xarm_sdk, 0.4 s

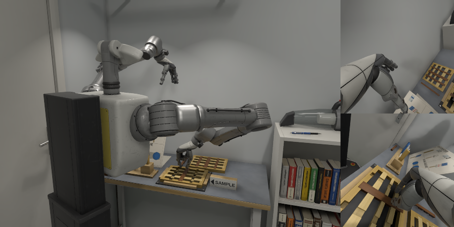R 481 -24 63, 3 5 -100, -33 94 3, 8, tips 16 34 134, 17 68 136, 7 47 79, -11 44 70. L 570 152 502, 0 0 -100, -100 0 0, 104, tips 9 10 133, 25 -112 135, 6 -113 135, -11 -113 131. Base. Camera -500 -770 602, 74 64 -20, 65 -76 -1
right.set_servo_cartesian([481.0, -23.8, 62.9, 178.1, 2.6, -160.6])
right.set_gripper_position(64)
right.move_thumb(15.8, 33.6, 134.1)
right.move_index(16.5, 67.7, 136.1)
right.move_middle(6.6, 47.4, 78.7)
right.move_ring(-10.8, 43.8, 70.1)
left.set_servo_cartesian([569.5, 152.2, 501.8, 180.0, 0.1, -90.0])
left.set_gripper_position(850)
left.move_thumb(8.8, 10.0, 133.1)
left.move_index(24.9, -112.4, 134.9)
left.move_middle(6.5, -112.6, 135.3)
left.move_ring(-11.3, -113.2, 131.3)
base.move(0.0, 0.0, 0.0)

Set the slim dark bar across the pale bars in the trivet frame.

right.set_servo_cartesian([573.1, 48.7, 63.5, 179.4, 1.2, -159.0])
right.set_gripper_position(112)
right.move_thumb(15.2, 29.3, 133.9)
right.move_index(16.4, 71.3, 135.7)
right.move_middle(6.6, 47.4, 80.7)
right.move_ring(-10.8, 43.9, 70.9)
left.set_servo_cartesian([571.4, 153.6, 500.6, 179.8, 0.1, -90.0])
base.move(-0.1, 0.0, 0.0)
